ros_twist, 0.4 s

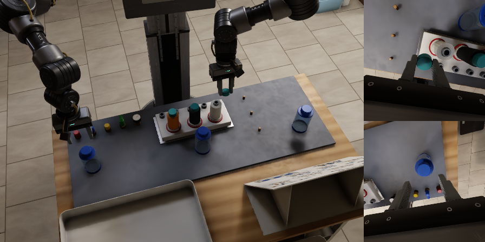R 588 -377 209, 0 0 -100, 11 -99 0, 59. L 437 153 160, 19 2 -98, 10 -99 0, 31. Base. Camera 1305 -131 1200, -59 8 -81, 16 99 -3

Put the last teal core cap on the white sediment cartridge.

right_twist: {linear: {x: 0.000, y: 0.000, z: 0.000}, angular: {x: 0.00, y: 0.00, z: 0.00}}
right_gripper: {position: 0.059}
left_twist: {linear: {x: 0.048, y: -0.082, z: 0.010}, angular: {x: 0.01, y: -0.10, z: 0.00}}
left_gripper: {position: 0.000}
cmd_vel: {linear: {x: 0.000, y: 0.000}, angular: {z: 0.000}}
